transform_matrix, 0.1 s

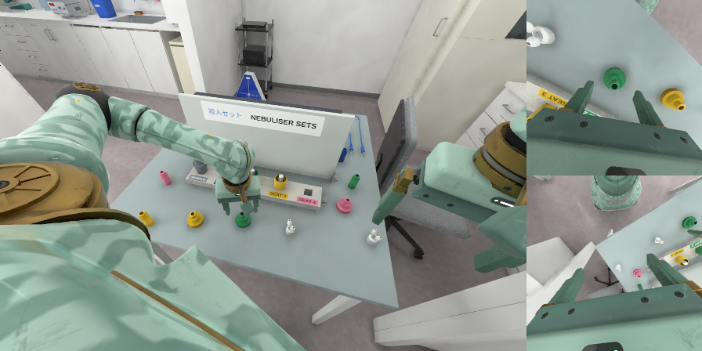R 343 -48 331, 0 0 -100, -12 99 0, 110. L 328 299 72, 1 1 -100, -71 70 0, 71. Base. Head 39 48. Camera 119 49 576, 52 42 -74, 63 -78 0
right matrix: -0.993 -0.116 0.001 0.343 -0.116 0.993 0.001 -0.048 -0.001 0.001 -1.000 0.331; gripper: 0.110
left matrix: -0.704 -0.711 0.009 0.328 -0.711 0.704 0.007 0.299 -0.012 -0.002 -1.000 0.072; gripper: 0.071
base: 0.000 0.000 0.000
head: 0.676 0.839

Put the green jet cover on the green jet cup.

right matrix: -0.993 -0.116 0.001 0.344 -0.116 0.993 0.001 -0.048 -0.001 0.001 -1.000 0.330
left matrix: -0.703 -0.711 0.010 0.328 -0.711 0.703 0.007 0.299 -0.012 -0.002 -1.000 0.038; gripper: 0.064
